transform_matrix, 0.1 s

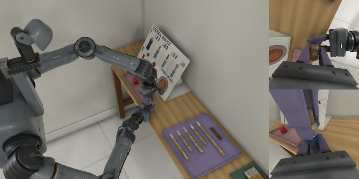R 643 99 37, 77 59 -26, 61 -79 0, 33. L 635 93 95, 0 0 -100, -96 -26 0, 35. Base. Camera 299 -761 1160, 20 66 -73, 94 -34 -6
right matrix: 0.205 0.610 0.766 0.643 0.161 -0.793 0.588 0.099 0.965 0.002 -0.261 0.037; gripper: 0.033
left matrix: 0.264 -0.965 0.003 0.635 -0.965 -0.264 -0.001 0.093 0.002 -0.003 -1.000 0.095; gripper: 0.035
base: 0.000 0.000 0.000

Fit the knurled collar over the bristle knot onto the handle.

right matrix: 0.207 0.610 0.765 0.643 0.160 -0.793 0.588 0.099 0.965 0.001 -0.261 0.037; gripper: 0.000
left matrix: -0.091 -0.996 0.003 0.634 -0.996 0.091 -0.002 0.093 0.002 -0.003 -1.000 0.093; gripper: 0.000
